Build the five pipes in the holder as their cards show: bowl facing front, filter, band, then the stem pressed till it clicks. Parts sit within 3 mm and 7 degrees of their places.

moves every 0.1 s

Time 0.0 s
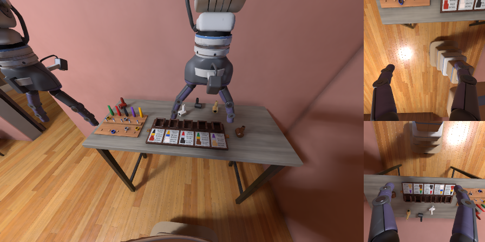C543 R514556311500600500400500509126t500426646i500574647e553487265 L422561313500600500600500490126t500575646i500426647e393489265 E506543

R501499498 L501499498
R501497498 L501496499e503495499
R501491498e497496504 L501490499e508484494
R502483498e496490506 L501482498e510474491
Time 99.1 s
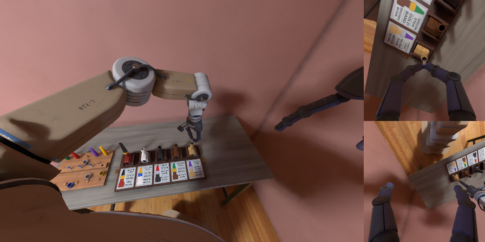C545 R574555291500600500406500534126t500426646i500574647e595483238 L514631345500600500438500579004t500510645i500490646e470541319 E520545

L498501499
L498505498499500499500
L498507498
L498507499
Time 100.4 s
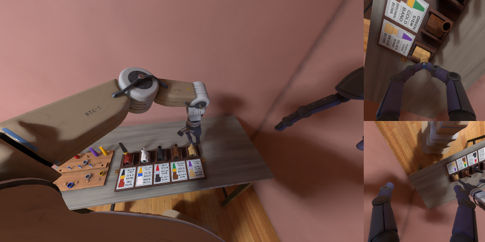C545 R574555291500600500406500534126t500426646i500574647e595483238 L514639345501600499438501579005t500510646i500489646e471546319 E520545

Lt500502500i500498500
L498498499500499500500t500504500i500496500
Lt500510500i500490500
L498496498500499500500
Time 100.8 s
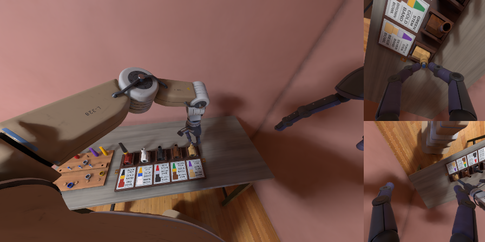C545 R574555291500600500406500534126t500426646i500574647e595483238 L514639345501600499437501578019t500518646i500483647e471546319 E520545

L497490497
L493484496500499500500
L478485490500497500500
L461488484500496500500
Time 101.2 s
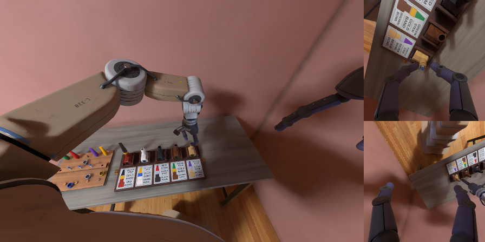C545 R574555291499600500406499534126t500426646i500574647e595483238 L507634342501600500435501576026t500522646i500479647e464543322 E520545

L453490481500496500500e448488517
L450491480500495500500
L448491480499494501500
L450492482499495501500
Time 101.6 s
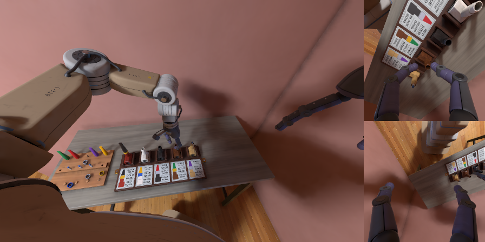C545 R574555291500600500406500534126t500426646i500574647e595483238 L487630334501600500429500570027t500522646i500479647e441538328 E520545

L449492482499495500500e454487498
L448492483499494500500e454485494
L447491484499494501500
L448491486499495501500
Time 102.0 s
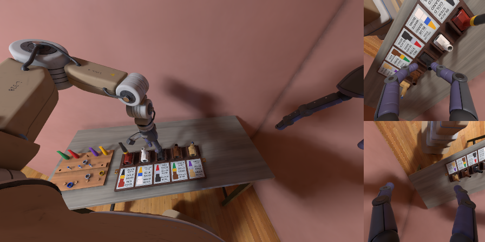C545 R574554291500600500406500534126t500426646i500574647e595483238 L464626328501600500424501564027t500522646i500479647e419533325 E520545

L448492487499495501500
L448492487499494501500
L448492489499494501500
L449493490500495501500
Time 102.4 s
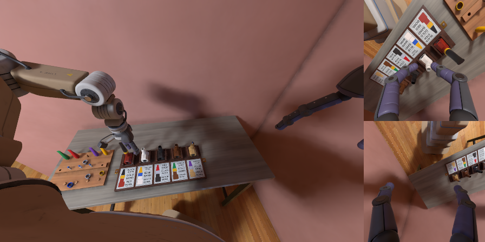C545 R574554292500600500406500534126t500426646i500574647e595483238 L441623323501600500418501558027t500522646i500479647e396533315 E520545

L449501491500495501500e456508467
L451510493500494501500e463512467
L452517495500494501500
L452521496500495501500
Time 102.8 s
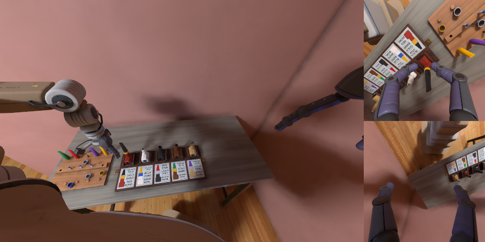C545 R575555292500600500406500534126t500426646i500574647e596483238 L423628321501600500414501551027t500522646i500479647e378540300 E520545

L452522497500495501500
L454521497500495501500
L453522498501494501500
L453521499501494501500
